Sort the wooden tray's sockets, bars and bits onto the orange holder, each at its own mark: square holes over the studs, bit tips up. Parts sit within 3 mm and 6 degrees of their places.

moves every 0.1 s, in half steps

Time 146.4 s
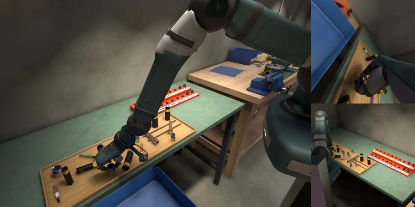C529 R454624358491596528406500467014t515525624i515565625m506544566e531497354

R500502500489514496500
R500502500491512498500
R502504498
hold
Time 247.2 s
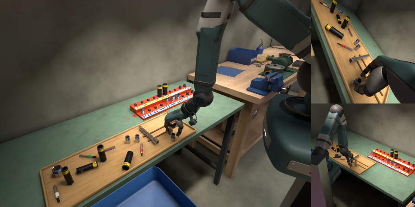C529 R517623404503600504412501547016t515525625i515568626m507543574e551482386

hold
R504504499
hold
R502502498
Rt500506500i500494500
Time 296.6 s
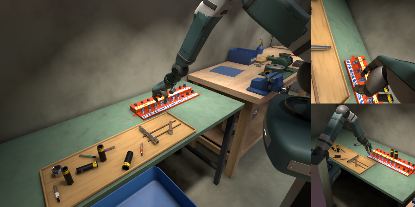C529 R504606450511597521411500545016t515525624i515569625m506544574e560480397

R525488429498494500500
R524490433498494500500
R524494435498494500500
R522496436498494500500
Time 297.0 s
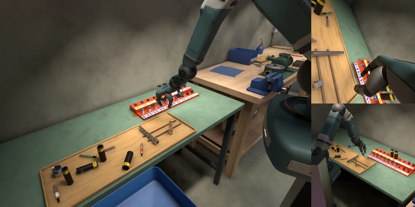C529 R509604436509597521409500541016t515525624i515569625m506544574e563474390

R522496434498494500500
R522500434498494498500
R522504434498492500500
R520514442498492500500
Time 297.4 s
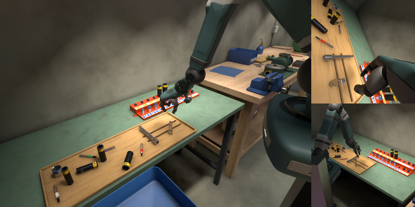C529 R514605422508598520407500537016t515525624i515569625m506544574e564470385

R516526453
R509530469498496500500
R503526485
R503518495
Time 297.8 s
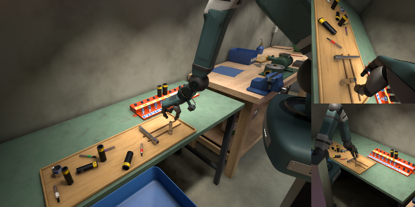C529 R515610417508598520406500535016t515525624i515569625m506544574e560473385

R502508500500500500500
hold
R502500498
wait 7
R502496500498504502500t501503500i500498500
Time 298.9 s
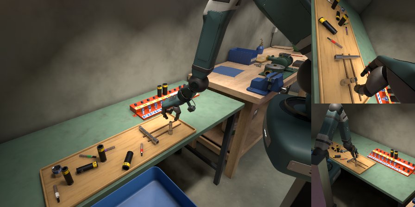C529 R515611417508598520406500535016t515525624i515569625m506544574e560473386

R502490500495508503500t501507499i501494499m500500498
R502490500495510503500t500502500i500499500m500500501
R502494500495510503500t500505499i500496499m500500499
R502498498495510505500t500501500i499500500m500500501
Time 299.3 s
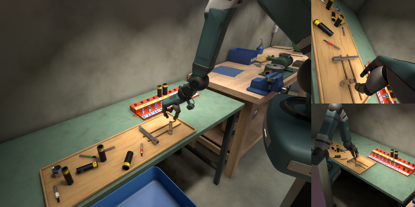C529 R515609417506599515409500541010t515529624i516566625m506543574e561472385

R502498498495510505500t500504499i500496499m500500499
R502500498493510504500t500497501i500502501m500500501
R502500500493510504500
R502500500493510504500
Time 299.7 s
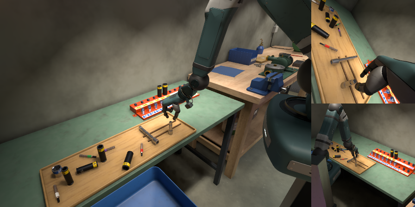C529 R515609417504599510412499547010t515529624i516566625m506543574e561472385

R504500499495510505500
R504500499495510505500
R504500499493512506500i499500500
R502500500493512504500
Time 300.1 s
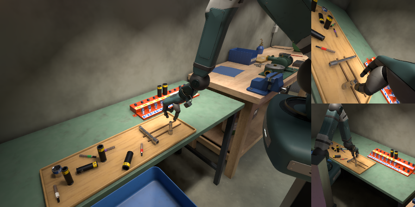C529 R515609417501600506416498554012t515528625i516566626m506543574e561472385

R502502500493510504500
R502502500495510505500
R502502500495510505500
R503500497493510506500
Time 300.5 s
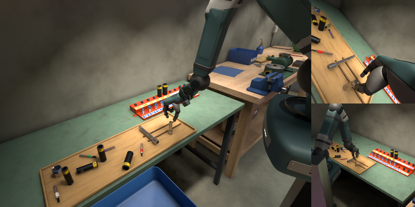C529 R515609416499600501421498561012t515528625i515567626m506543574e561472386

R503500497493512504500
R502502500493512504500
R502502500495510505500
R502502500495510505500
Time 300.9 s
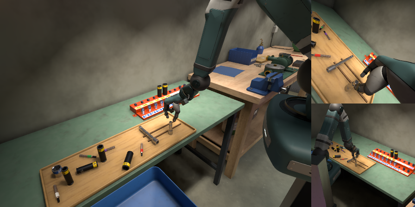C529 R515609416495600496426499567012t515528625i515567626m506543574e561472386

R504504499493512506500
R502504500493512506500
R502508500493510504500
R502514500495508503500
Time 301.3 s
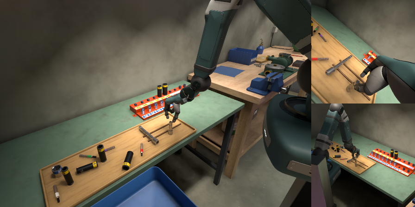C529 R515610416491599492432500573012t515528625i515567626m506543574e561473387

R503522497497506503500
R503522497498504502500
R502520500
R502512500
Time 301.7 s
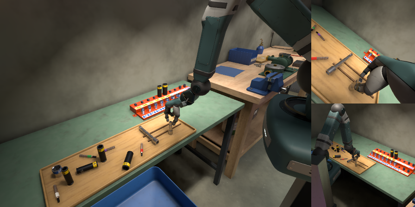C529 R515614416490599490434500575012t515528625i515567626m506543574e558477389

hold
hold
Rt500506500i501494500
hold
Rt500506500i501494500
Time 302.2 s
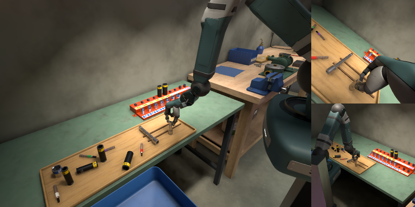C529 R515615416490599490434500575006t515532625i516562626m506543574e558477389

Rt500506500i500494500
Rt500506500i500494500
Rt500502499i500498499
Rt500505498i501494498m500500499
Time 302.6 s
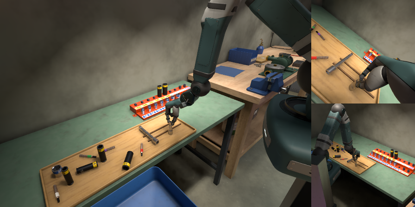C529 R515615416489599490434500575001t515535625i516559626m506543574e558477389

Rt501509497i502491497m500500497
hold
Ri501491497m500500497
Rm500500497
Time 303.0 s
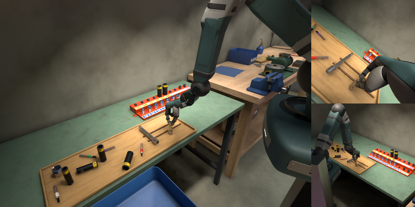C529 R515615416490599490434500575001t515535625i516558626m506544571e558477389

Rm500500497
hold
R502500500500498500500m500500497
R502502498505490495500
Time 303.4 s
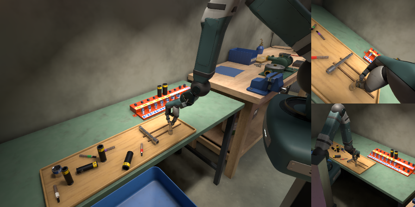C529 R515615416490599491433500574001t515535625i516558626m507544567e558477389

R500504498510478490500
R499502496513474487500m500500497
R499502496513472487500
R499504496516472488500
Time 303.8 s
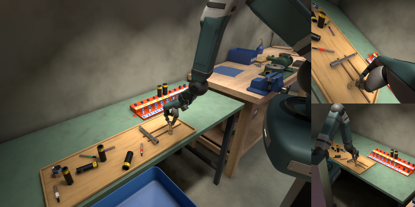C529 R515615416500600499420501560001t516535625i516558626m507544564e557477389

R499504496516472490500t499509497m500501498
R501504494516472490500
R501504494516472490500
R501504494516472490500
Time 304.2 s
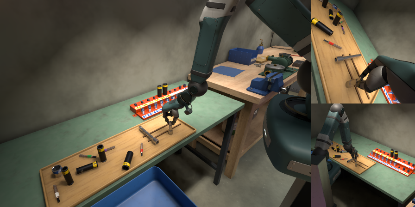C529 R515615416506599512410500543001t516536625i516558626m507545563e557477388

R501504494517474492500
R501504496511484495500
hold
hold
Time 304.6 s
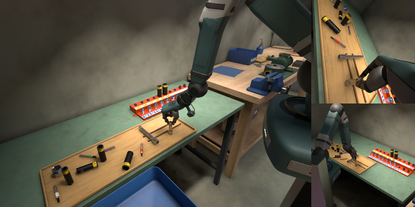C529 R514615415507598519406500534001t516536624i516558626m507545563e556477387

R502486500t500510497i502490497
R502468502t500512496i502488496
R504454518500504500500t500513496
R506450538500510500500
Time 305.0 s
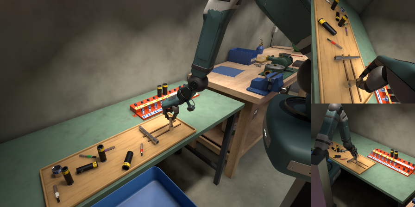C529 R515609418508598519407501536001t515536624i516558626m507545563e560473385

R505452558500514500500
R506458570500514500500
R507462576500516500500
R510466580500516500500
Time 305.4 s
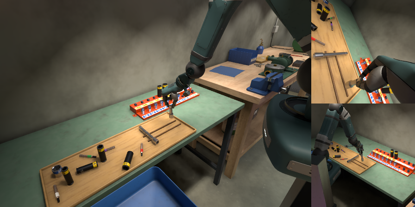C529 R515600432510598517411501546001t515536624i516558626m507545563e567469386

R509468584500516502500
R509470586500516502500
R510472590498516500500
R513470593498516500500
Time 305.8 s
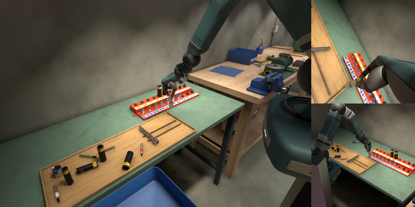C529 R516594451511598515417501556001t515536624i516558626m507545563e571469390

R512468600500516502500
R513468602500516502500
R513468602500516500500
R512468600500514502500
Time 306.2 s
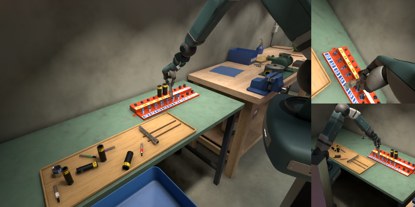C529 R518588469512598513424501564001t515536624i516558626m507545563e573472397

R512468600500514502500
R512468600500512502500
R513470602500512500500
R513474602500512502500
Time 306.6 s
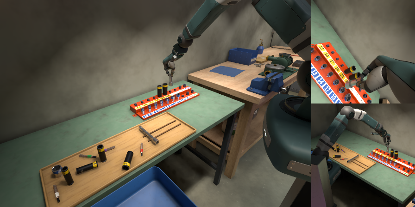C529 R519581493513599510431502572001t515536624i516558626m507545563e574478405

R513484602500512502500
R514500601500510502500
R513526593500508502500
R510550582500508502500
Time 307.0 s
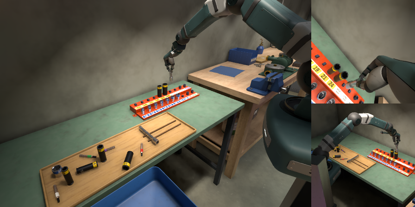C529 R521582511513599509436502577001t515536624i516558626m507545563e573491416

R509570557502506502500
R508578535
R505572515
R503558503
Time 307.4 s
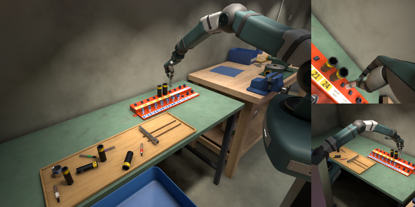C529 R521599521513599509438501579001t515536624i516558626m507545563e571506423

R503540497
R503524497
R503510497t502512496
hold
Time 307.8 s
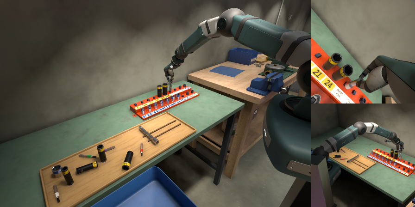C529 R521604520513599509438501579001t515536624i516558626m507545563e571510424

hold
hold
hold
R504500499
hold
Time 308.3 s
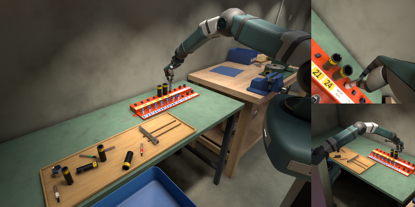C529 R521604520513599509438501579001t515536624i516558626m507545563e571510424

hold
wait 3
R505496497
hold
hold
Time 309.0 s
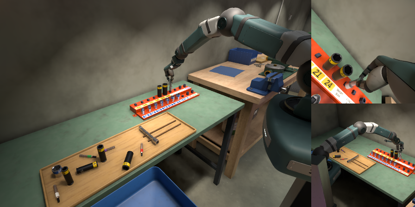C529 R521603520513599509438501579001t515536624i516558626m507545563e571509424

hold
hold
hold
hold
R505504497502508510500
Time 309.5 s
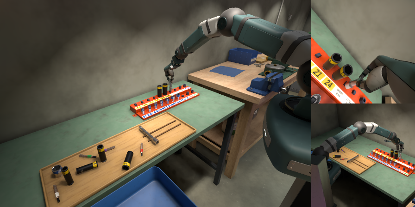C529 R521603520512599510439500579001t515536624i516558626m507545563e571509424

R505508497505514515500
R506510499505510511500
R504508499t502511496i502489496
R502506498503492495500
